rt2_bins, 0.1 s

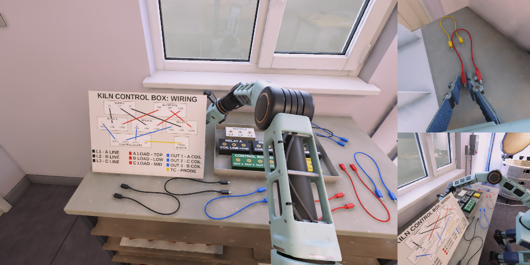R 722 225 24, 15 65 -74, 97 -23 0, 20. Base. Camera 5 142 588, 77 6 -63, 8 -100 0

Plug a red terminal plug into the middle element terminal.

0 128 128 128 128 128 128 255 128 128 128
